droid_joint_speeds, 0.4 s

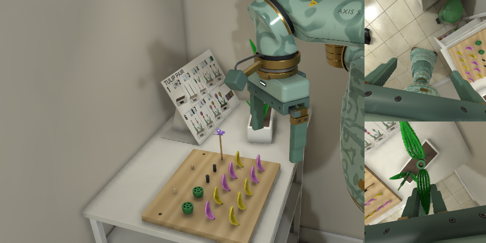R joints 81 141 -81 94 -117 112 -14, -4 -687 332, 0 1 -100, -93 -36 0, 23. L joints 131 17 -107 83 162 -110 97, 445 64 471, 0 0 -100, 0 -100 0, 110. Torso joints 448. Base. Camera 756 550 817, -26 -85 -47, -94 34 -10

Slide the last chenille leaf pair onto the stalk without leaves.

[0.09, 0.00, -0.17, -0.04, -0.01, -0.13, -0.02, 0.83, 0.00, 0.00, 0.00, 0.00, 0.00, 0.00, 0.00, 0.00, 0.000, 0.000, 0.000, 0.000]
